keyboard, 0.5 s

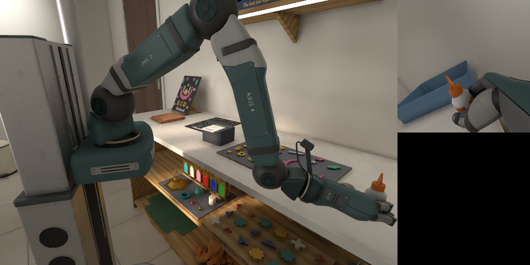R 382 294 378, 90 33 29, 31 0 -95, 8, tips 15 32 123, 20 55 125, 4 55 125. Base. Camera 379, -1 32 95, 100 2 0

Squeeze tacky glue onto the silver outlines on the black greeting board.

> x8 B -125 0 0.0
